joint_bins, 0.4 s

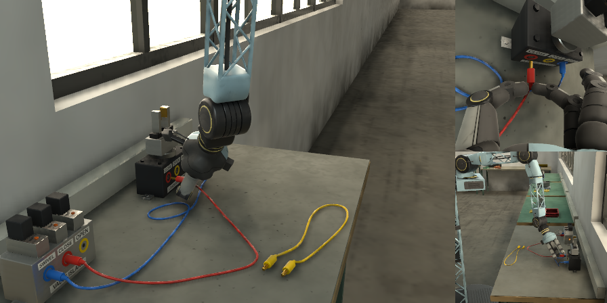R joints 38 77 -4 96 23 -33 43, 598 -557 46, 31 -59 -75, -34 -80 49, 4, tips 0 -17 158, 30 101 173, 0 11 161, -30 101 173. Torso joints 853. Camera 499 535 514, 1 -94 -34, -100 -1 0

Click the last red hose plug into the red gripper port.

126 129 127 124 131 132 126 0 128 128 128 128 128 128 128 128 128 128 128 128 128
